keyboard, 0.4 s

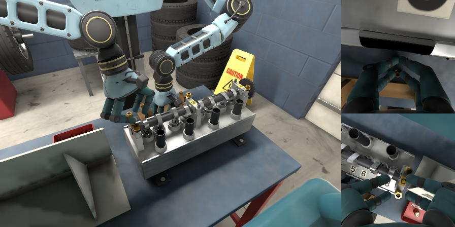R -90 333 351, 23 96 -18, -61 0 -79, 26, tips 19 -21 109, 19 21 109, -19 21 109, -19 -21 109. L -16 491 527, 5 100 -7, -82 0 -58, 0, tips 19 8 129, 19 -6 129, -19 -13 131, -19 11 131. Base. Camera 509, 0 66 75, 100 0 0

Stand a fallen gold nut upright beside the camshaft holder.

L> z14 thumb 0 11 3 index 0 -16 5 middle 0 -15 4 ring 0 16 4
